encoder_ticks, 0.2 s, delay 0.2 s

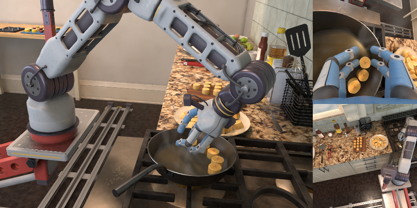R joints 25 42 80 6 96 -122, 755 -188 1008, -49 36 -79, 2 92 40, 26, tips 18 -21 146, 18 21 146, -18 21 147, -18 -21 147. Torso joints 397. Base. Camera 742 -868 1398, -10 91 -40, 99 12 3
2333,2520,2955,2122,3137,665,26,18,-21,146,18,21,146,-18,21,147,-18,-21,147,397,0,0,2048

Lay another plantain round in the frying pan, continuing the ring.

2333,2522,2959,2122,3130,665,38,18,-27,146,18,27,146,-18,25,145,-18,-26,145,397,0,0,2048
